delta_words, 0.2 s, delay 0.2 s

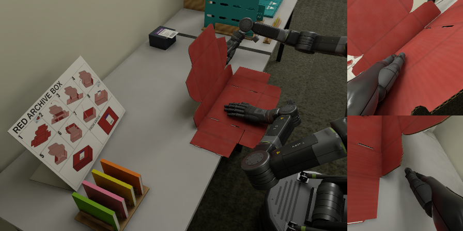R 248 869 1269, 0 100 0, -86 0 -51, 26, tips 56 104 74, 26 141 100, 4 149 107, -18 145 97, -39 123 85. L 282 916 900, -31 92 22, 76 39 -53, 30, tips 55 -104 74, 27 -144 97, 4 -154 102, -18 -145 97, -40 -123 85. Base. Camera 1647, -2 69 72, 100 3 0

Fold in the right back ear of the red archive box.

R right 31 up 4 near 8 cw 1 tipright 1t501500500i500503496m500504495r500500500 L right 1 down 7 near 2 tipnear 2 tipright 2 close 15t501500500i500503503m500512512r500501500l500500500 B500500500
